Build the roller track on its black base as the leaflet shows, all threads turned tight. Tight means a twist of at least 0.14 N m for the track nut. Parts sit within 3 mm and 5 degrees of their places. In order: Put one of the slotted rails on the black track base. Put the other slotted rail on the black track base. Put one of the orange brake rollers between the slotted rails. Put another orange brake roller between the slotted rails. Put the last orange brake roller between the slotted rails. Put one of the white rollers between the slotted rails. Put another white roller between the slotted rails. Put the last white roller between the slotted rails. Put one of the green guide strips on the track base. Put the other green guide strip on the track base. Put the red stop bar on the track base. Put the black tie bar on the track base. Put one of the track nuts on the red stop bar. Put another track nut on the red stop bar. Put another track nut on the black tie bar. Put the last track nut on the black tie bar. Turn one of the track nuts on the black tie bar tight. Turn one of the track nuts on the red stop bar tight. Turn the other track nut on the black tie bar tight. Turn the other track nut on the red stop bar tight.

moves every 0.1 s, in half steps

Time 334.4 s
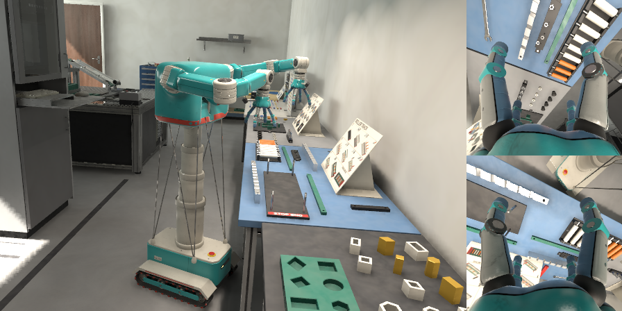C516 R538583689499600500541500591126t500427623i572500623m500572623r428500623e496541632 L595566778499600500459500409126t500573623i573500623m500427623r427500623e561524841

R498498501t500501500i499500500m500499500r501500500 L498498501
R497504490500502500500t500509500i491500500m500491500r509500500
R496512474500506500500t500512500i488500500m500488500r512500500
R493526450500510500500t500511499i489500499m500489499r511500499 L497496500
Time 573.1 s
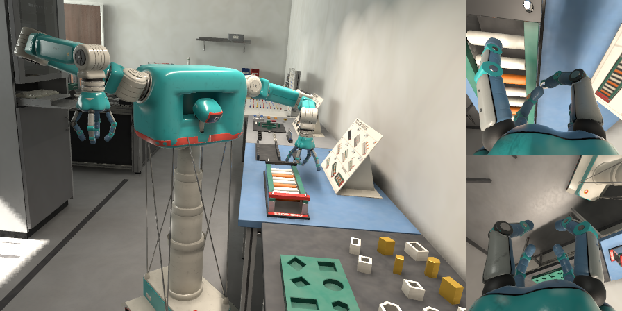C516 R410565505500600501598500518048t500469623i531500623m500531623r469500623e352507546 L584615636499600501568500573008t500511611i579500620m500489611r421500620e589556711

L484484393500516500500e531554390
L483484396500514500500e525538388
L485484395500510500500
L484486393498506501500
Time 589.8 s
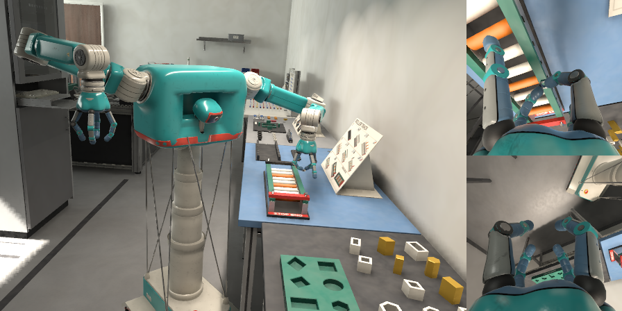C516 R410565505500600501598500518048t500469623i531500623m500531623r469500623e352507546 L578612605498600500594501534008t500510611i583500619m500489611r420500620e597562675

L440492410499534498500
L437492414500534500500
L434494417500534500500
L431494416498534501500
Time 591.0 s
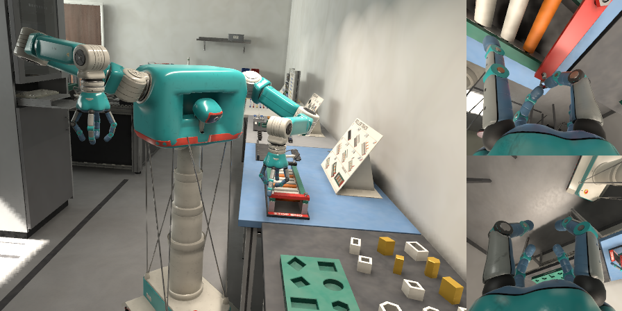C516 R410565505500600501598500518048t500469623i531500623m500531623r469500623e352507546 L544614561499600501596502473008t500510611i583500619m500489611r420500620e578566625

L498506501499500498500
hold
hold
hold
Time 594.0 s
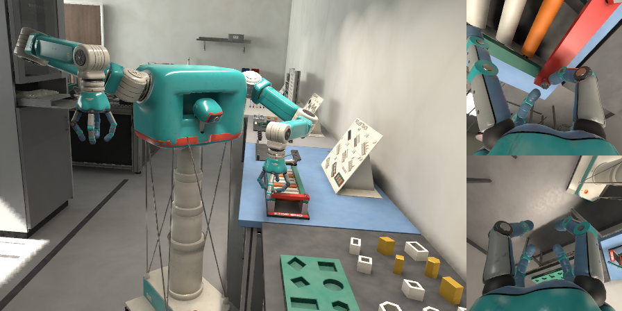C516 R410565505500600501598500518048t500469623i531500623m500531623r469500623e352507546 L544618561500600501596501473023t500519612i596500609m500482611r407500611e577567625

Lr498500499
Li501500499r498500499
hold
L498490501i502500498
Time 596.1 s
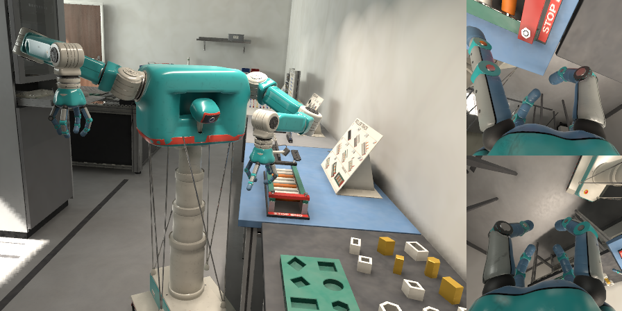C516 R386565519500600501600500498048t500469623i531500623m500531623r469500623e339507567 L529607547500600501589501454023t500519612i595500610m500482611r403500608e576562605

B500493426
L498498501 B501491426
B500489426
B499487432
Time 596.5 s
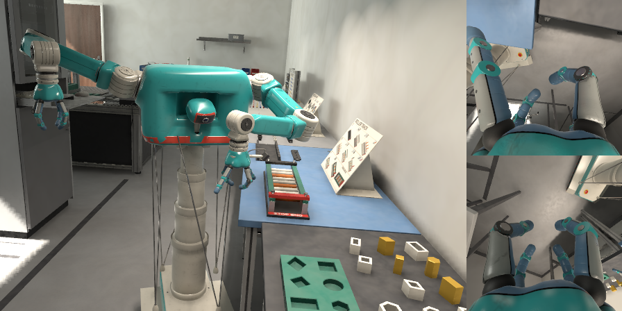C516 R363565538500600501597500476048t500469623i531500623m500531623r469500623e329507597 L509607534500600501576501435023t500519612i595500610m500482611r403500608e568562580

B498484436
B498482443
R499500498 B497480452
B497479461
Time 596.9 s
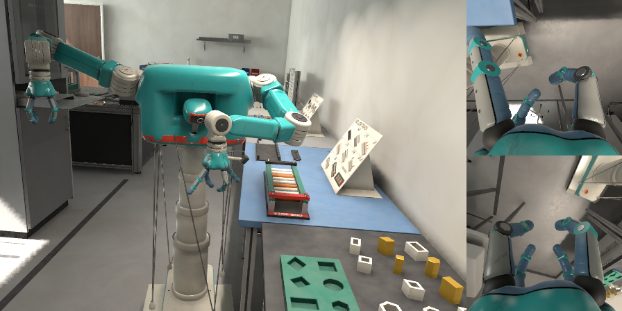C516 R350565555501600501592500460048t500469623i531500623m500531623r469500623e325507620 L493607528501600501565501424023t500519612i595500610m500482611r403500608e558562562

B497477470
R500498500 L501498502 B496476484
R502498499 B492475494
R501496502 L502496503 B481475495
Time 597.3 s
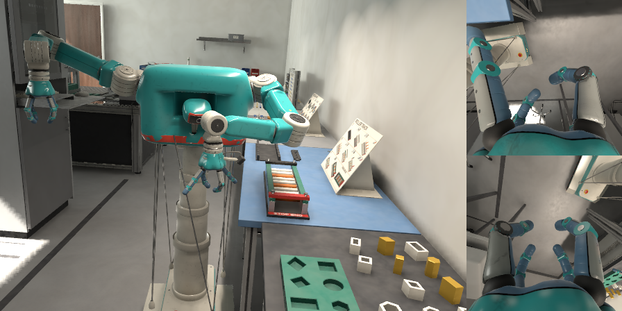C516 R350565556501600501592500460048t500469623i531500623m500531623r469500623e325507625 L492607528501600501564501423023t500519612i595500610m500482611r403500608e556562559

B465477485
B454479477
B451480476
B456480476
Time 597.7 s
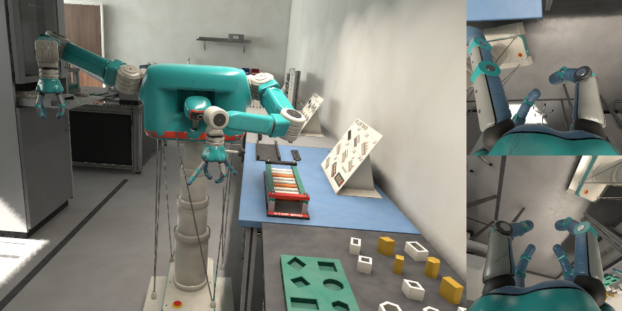C516 R349565576500600501592500460048t500469623i531500623m500531623r469500623e324507639 L492606548500600501565500424023t500519612i595500610m500482611r403500608e556562577

R502500493 B467481476
B483481477
B493481480
B497481496
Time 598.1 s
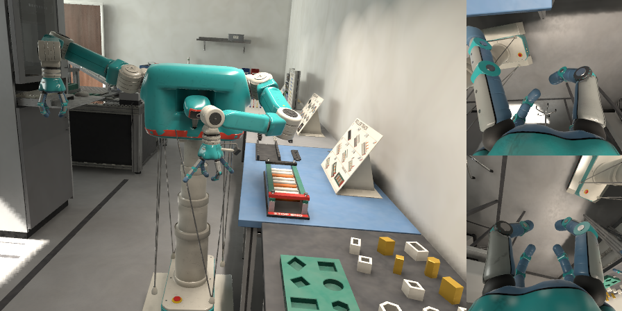C516 R346565583501600501591500458049t500469623i531500623m500531623r469500623e323507651 L488607552501600501563501422023t500519612i595500610m500482611r403500608e553562583

R503498500 L503498500500498500500 B498481512
R502496503 B499481526
B499481539
R500498497 B498482549
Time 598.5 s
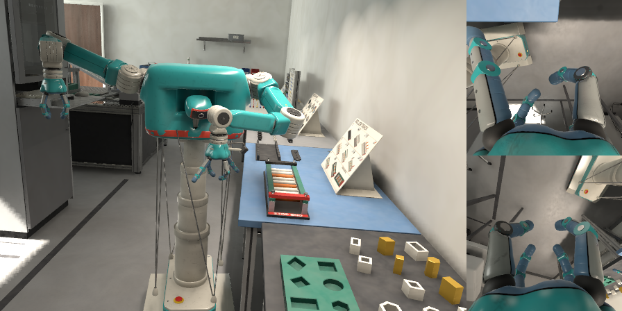C516 R352565574500600501594500465049t500469623i531500623m500531623r469500623e324507643 L496606554500600501569500428023t500519612i595500610m500482611r403500608e557562588

L503500500 B498483554
B498485556
B498486560
R502498499 B498488566
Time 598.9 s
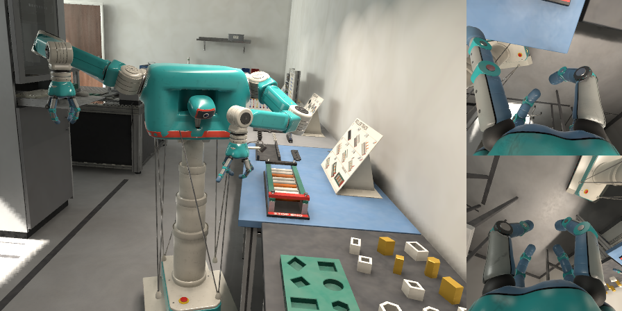C516 R367565557500600501598500482049t500469623i531500623m500531623r469500623e327508619 L513607562500600501580500441023t500519612i595500610m500482611r403500608e567562605

L503498500 B498490572
B498492577
B498494580
B499497580
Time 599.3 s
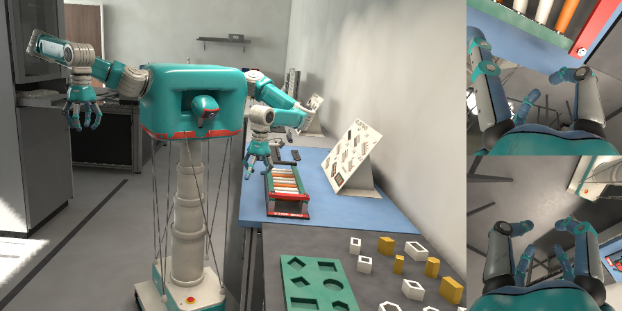C516 R392565537500600501600500504049t500469623i531500623m500531623r469500623e338508590 L532607576500600501592500460023t500519612i595500610m500482611r403500608e575562629

R501498502 B499499582
B499501585
B500504584
B501506582
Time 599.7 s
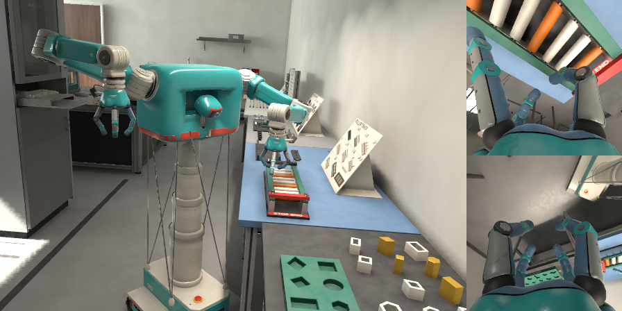C516 R422565524500600501596500528049t500469623i531500623m500531623r469500623e357508561 L549607594500600501599500483023t500519612i595500610m500482611r403500608e577562657

L500498500 B502508581
B502510579
B501512573
B501515566
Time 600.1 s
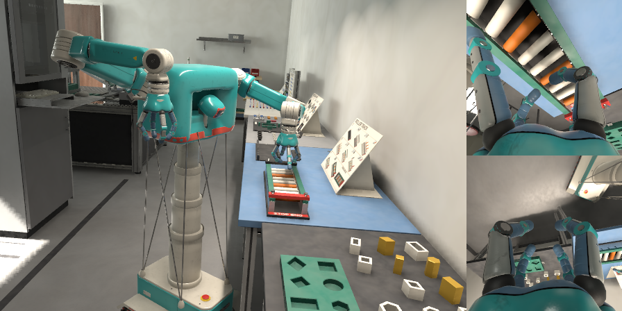C516 R454565516499600501587500550049t500469623i531500623m500531623r469500623e382508538 L561607614499600501600501507023t500519612i595500610m500482611r403500608e574562682

B500517559
B499520551
B499521549
B498523543
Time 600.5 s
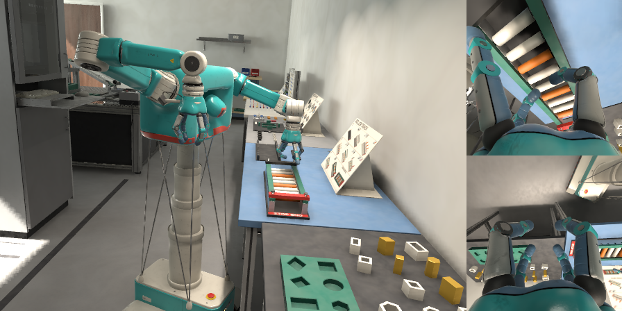C516 R478565515499600501578500563049t500469623i531500623m500531623r469500623e405508524 L568607630499600501597500523023t500519612i595500610m500482611r403500608e569562700

R500498500 B498525533
B498526531
B497527520
B497528511
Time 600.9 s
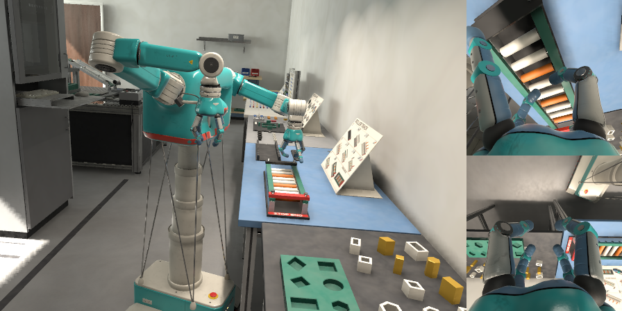C516 R488565516499600501573500568049t500469623i531500623m500531623r469500623e415508519 L570607636499600501596501529023t500519612i595500610m500482611r403500608e566562707

L496496498
R497498502
hold
hold
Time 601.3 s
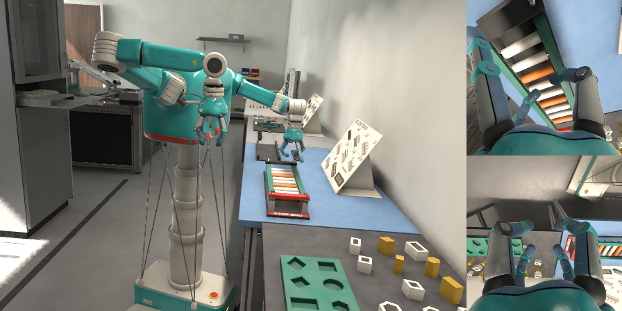C516 R489565516499600501572500569049t500469623i531500623m500531623r469500623e418508518 L570607637499600501595501530023t500519612i595500610m500482611r403500608e565562708

hold
L501498504 B500500500
L507500520500506500500
L521506539500514500500
